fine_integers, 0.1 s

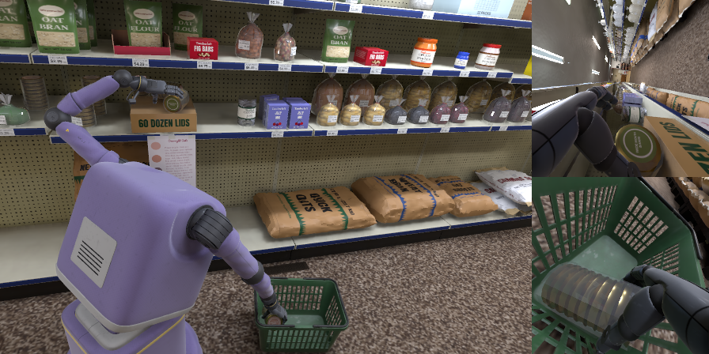R 559 -305 165, -14 22 -97, 61 -75 -26, 82, tips 16 -6 106, 26 92 106, 7 92 106. L 496 337 1099, 73 16 -67, -49 80 -35, 83, tips 17 24 96, 26 -105 98, 7 -105 98. Camera -426 -884 1539, 72 51 -47, 62 -78 9
55913,-30485,16538,-27209,-9550,858,8214,1628,-554,10572,2632,9217,10622,718,9224,10621,49550,33698,109893,-7929,21630,-1421,8260,1693,2425,9636,2632,-10520,9838,718,-10519,9838

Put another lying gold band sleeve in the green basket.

56028,-30688,16249,-27290,-9552,805,6734,1469,3642,10474,2732,6309,10626,818,7507,10827,49559,33699,109889,-7927,21628,-1424,8260,1671,2445,9644,2632,-10616,9763,718,-10463,9876
